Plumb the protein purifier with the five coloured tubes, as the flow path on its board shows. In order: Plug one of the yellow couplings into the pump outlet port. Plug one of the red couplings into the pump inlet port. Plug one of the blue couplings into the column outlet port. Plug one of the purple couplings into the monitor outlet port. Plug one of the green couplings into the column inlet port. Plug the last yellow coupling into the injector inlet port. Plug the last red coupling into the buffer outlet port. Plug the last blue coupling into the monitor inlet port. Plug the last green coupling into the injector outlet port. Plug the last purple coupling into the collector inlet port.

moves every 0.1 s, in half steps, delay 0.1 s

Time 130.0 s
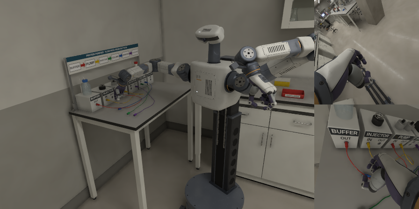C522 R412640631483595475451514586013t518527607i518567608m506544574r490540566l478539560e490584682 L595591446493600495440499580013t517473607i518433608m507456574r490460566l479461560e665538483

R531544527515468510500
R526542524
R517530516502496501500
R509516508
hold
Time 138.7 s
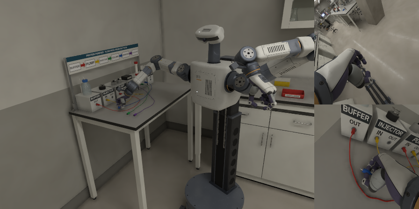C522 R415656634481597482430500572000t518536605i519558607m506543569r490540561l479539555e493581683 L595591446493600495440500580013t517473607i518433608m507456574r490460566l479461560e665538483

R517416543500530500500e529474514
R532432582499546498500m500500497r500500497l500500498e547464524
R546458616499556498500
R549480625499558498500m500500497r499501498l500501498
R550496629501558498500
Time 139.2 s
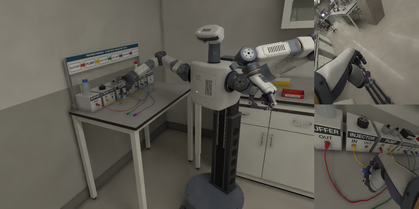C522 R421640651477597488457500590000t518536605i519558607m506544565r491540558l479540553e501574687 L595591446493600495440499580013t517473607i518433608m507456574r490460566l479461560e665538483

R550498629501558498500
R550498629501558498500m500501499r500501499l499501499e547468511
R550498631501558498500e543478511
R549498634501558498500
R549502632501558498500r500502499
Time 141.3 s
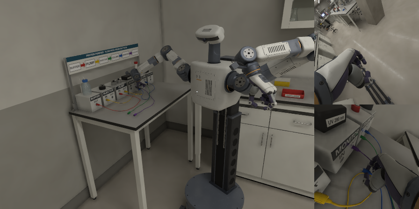C522 R445650721480597512551500586000t518536605i519558607m506544563r490543556l478542551e515565691 L595591446493600495440499580013t517473607i518433608m507456574r490460566l479461560e665539483

R454502528500494500500
R450502529500494500500
R457500525
R466500520
R479500514
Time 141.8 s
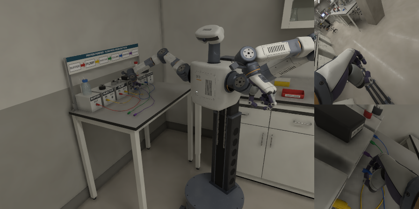C522 R435650727480597511548500588000t518536605i519558607m506544563r490543556l478542551e508569690 L595591446493600495440500580013t517473607i518433608m507456574r490460566l479461560e665539483

R484500509
R490498507501502502500
R489500505501506502500
R489500505500510500500
R487500504500512500500i507473477m500501500l501500500
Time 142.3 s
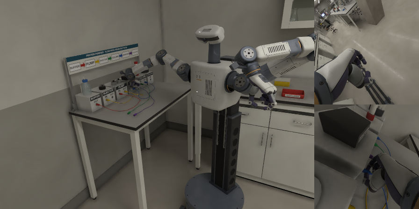C522 R431650729480597512550500586000t517537605i519558607m506544563r490543556l478542551e505572689 L595591446493600495440499580013t517473607i518433608m507456574r490460566l479461560e665539483

R483502505500514500500
R479502506500516500500
R479502508500514500500
R478504509500510500500
R477504507i507473478
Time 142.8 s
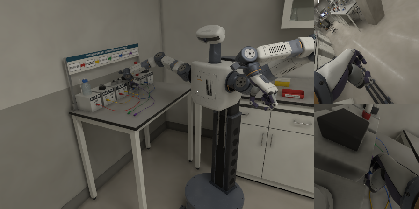C522 R430649730482597514560500580000t515537605i518559608m506545563r490543556l478542551e500576687 L595591446493600495440499580013t517473607i518433608m507456574r490460566l479461560e665539483

hold
R485506504
R488506503
R489508505
hold
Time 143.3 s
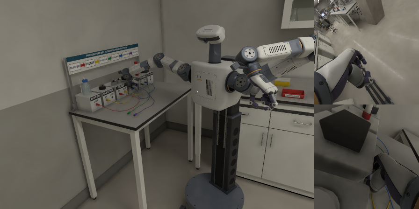C522 R429650730482597514561500579000t514538604i518559608m506545563r490543556l478542551e498578686 L595591446493600495440499580013t517473607i518433608m507456574r490460566l479461560e665539483

hold
hold
R493504504500486500500
R499502504500474500500
R504502501500474500500e533476513
R508502498500482500500
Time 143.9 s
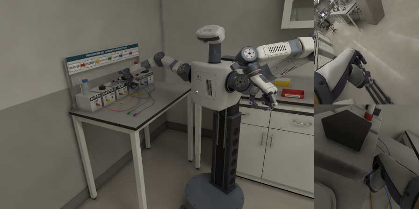C522 R429650730480597513555500583000t515537605i518559607m506545563r490543556l478542551e501575687 L595591446493600495440499580013t517473607i518433608m507456574r490460566l479461560e665539483

R506502498
R506500498499496498500
R504500499
hold
hold
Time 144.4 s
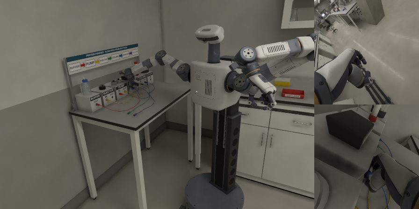C522 R430650730480597512548499588000t518537605i518558607m506545563r490543556l478542551e504573689 L594591446493600495440500580013t517473607i518433608m507456574r490460566l479461560e665538483

R502498499
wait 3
Rt502517489i504482489
R504500501t500503499i501496499
Rt500498500i500501500
Rt500496501i499504500
Rt500493499i499507499m500499502r500499501l500499501
Rt500492500i499508499m500499505r500500503
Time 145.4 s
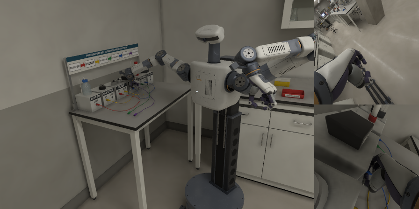C522 R430650730480597512548499588004t518534606i518560608m506545563r490543556l478542551e504573689 L595591446493600495440499580013t517473607i518433608m507456574r490460566l479461560e665538483

Ri499505500m500500506r500499504l501498505
Rt500498501i500501500m500500506r500498507l500499504
Ri500499501m500500505l501499506
Rm500499505r500500503
Rr500500502l501499503
